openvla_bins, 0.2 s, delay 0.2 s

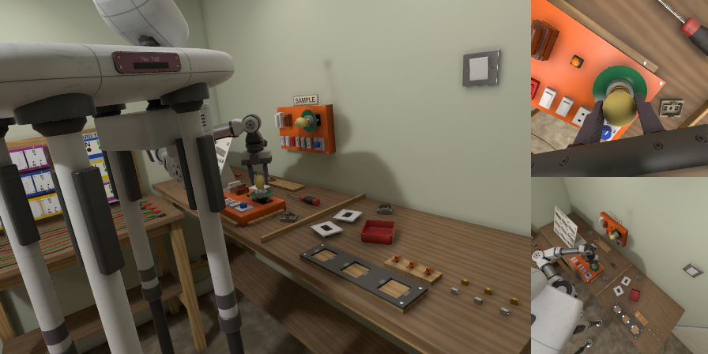R -23 16 1249, 13 95 27, 98 -8 -18, 43. Base. Camera 465, -13 -96 -26

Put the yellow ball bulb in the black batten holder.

128 128 128 140 211 151 90 128 128 128
